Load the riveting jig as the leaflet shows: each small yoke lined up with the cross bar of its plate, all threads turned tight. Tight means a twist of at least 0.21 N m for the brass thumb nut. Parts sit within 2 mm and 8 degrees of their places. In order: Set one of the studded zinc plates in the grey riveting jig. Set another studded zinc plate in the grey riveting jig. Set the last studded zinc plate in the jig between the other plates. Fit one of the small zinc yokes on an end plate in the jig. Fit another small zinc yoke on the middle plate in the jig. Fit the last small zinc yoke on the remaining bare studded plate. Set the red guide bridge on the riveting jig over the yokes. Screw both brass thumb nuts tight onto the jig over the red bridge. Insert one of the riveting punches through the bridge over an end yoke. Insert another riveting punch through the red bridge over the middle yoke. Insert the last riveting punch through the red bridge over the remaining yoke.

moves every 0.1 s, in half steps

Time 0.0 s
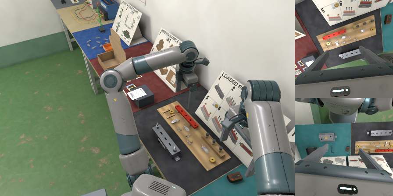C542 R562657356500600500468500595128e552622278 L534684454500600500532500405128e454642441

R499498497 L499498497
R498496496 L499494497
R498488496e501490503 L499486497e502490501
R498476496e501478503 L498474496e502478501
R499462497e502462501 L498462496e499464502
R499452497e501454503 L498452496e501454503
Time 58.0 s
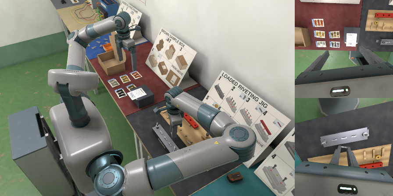C542 R519727435502600501477500597025e565651364 L460678524500600500563500422128e388649547

R440486483498432499500e494494522
R462494489500456500500
R481498493499478502500
hold
hold
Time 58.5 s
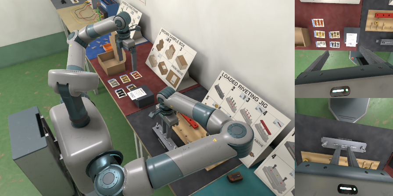C542 R512726433502600501452500588025e564650367 L460678524500600500563500422128e388649547

hold
hold
R501502498
R503506499501498498500
R503510499
R500510500
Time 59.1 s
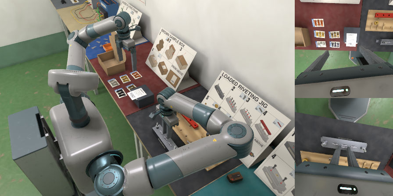C542 R513727433502600501451500587025e564651367 L460678524500600500563500422128e388649547

R498510499
R499510497
R499510497
R499508497
R499506497
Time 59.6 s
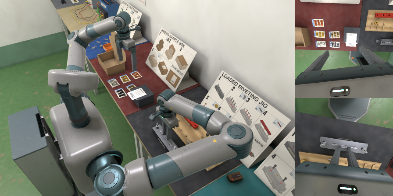C542 R513730433502600501451500587025e565652368 L460678524500600500563500422128e388649547

R498506496
R498506496
R499506497
R499504497
hold
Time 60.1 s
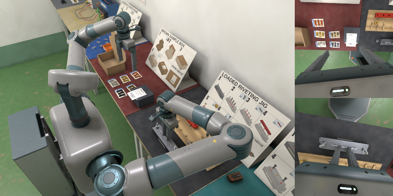C542 R512731433502600501451500587025e565654368 L460678524500600500563500422128e388649547

hold
hold
R499498497501500498507
hold
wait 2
R498496499
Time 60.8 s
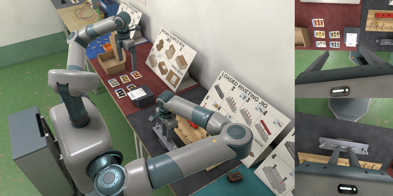C542 R512731433503600501451500587032e565653368 L460678524500600500563500422128e388649547

R498488499
R507480497
R519474495499498502500
R546484490499496502500
R578502486501492503500
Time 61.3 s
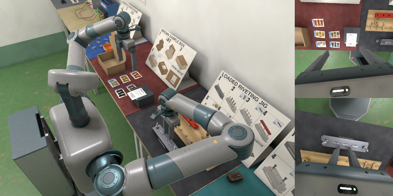C542 R516728433502600501450501587032e565652365 L460678524500600500563500422128e388649547

R604524483501490503500e519528430
R614538482498488503500
R596538483499490502500
R565534488
R536520494501496498500
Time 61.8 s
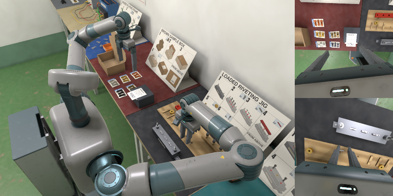C542 R537735430499600500444500583032e569659351 L460678524500600500563500422128e387649547

R516510496
hold
hold
hold
R498510499
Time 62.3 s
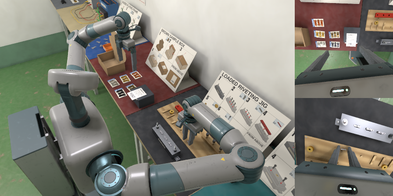C542 R539736430500600500443500582032e569660350 L460678524500600500563500422128e387649547

R500522500
R500528500499500502500
R500524500
R498516499
hold
